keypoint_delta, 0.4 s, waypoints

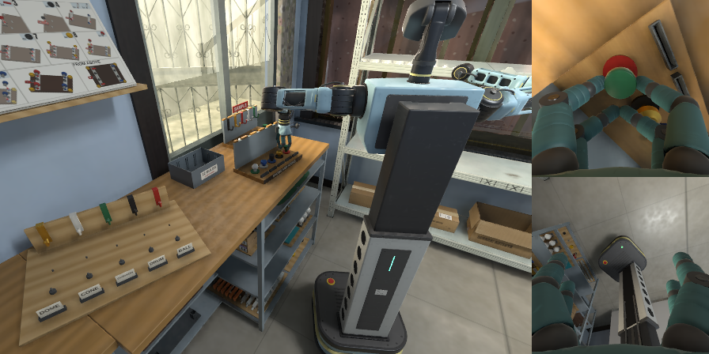R 822 405 1154, 0 100 0, 67 0 -74, 112, tips 19 -66 131, 19 66 131, -19 66 131, -19 -66 131. L 101 612 1339, 0 100 0, 33 0 -94, 28, tips 19 22 131, 19 -22 131, -19 -8 127, -19 6 126. Base. Camera 676, 0 52 86, 100 0 0

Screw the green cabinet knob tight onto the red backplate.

R500500500500500501500500501i500500500m500500500r500500500 L499501508482500514518499488t500485495i500522492m500505497r500494497 B500500500
